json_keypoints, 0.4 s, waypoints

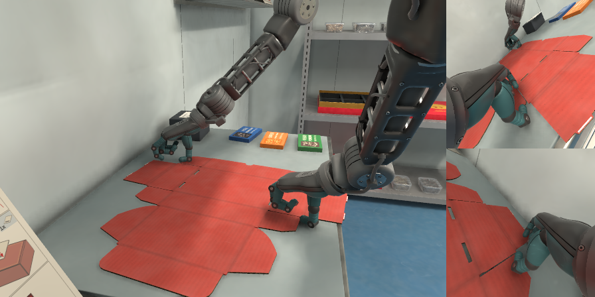R 311 -157 862, 19 9 -98, 88 43 21, 25, tips 17 20 106, 16 76 108, 6 44 75, -10 40 67. L -41 54 860, 19 -9 -98, -88 43 -21, 28, tips 16 -18 106, 16 -76 107, 6 -44 75, -10 -40 66. Base. Camera -61 703 1254, 23 -91 -35, -97 -24 0
{"right": {"points": [288.5, -167.6, 979.6, 291.1, -166.2, 857.6, 330.4, -147.1, 866.8], "thumb": [16.7, 20.4, 106.1], "index": [16.2, 76.4, 107.7], "middle": [5.9, 43.8, 74.7], "ring": [-10.0, 40.2, 66.6]}, "left": {"points": [-64.1, 64.3, 977.6, -61.7, 64.1, 855.3, -20.0, 43.7, 865.4], "thumb": [16.1, -17.6, 106.4], "index": [16.3, -76.5, 107.2], "middle": [6.1, -43.7, 74.7], "ring": [-9.9, -39.9, 65.6]}, "base": [0.0, 0.0, 0.000]}

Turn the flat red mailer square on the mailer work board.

{"right": {"points": [244.4, -201.4, 979.3, 244.7, -201.4, 856.7, 285.5, -174.5, 867.0], "thumb": [15.9, 14.6, 106.9], "index": [16.0, 76.1, 107.8], "middle": [6.0, 43.8, 74.1], "ring": [-10.0, 40.2, 65.8]}, "left": {"points": [-53.0, 95.7, 975.3, -51.3, 95.5, 853.0, -11.6, 69.8, 863.1], "thumb": [15.9, -17.3, 106.4], "index": [16.3, -76.6, 107.3], "middle": [6.1, -43.7, 74.8], "ring": [-9.9, -39.9, 65.5]}}
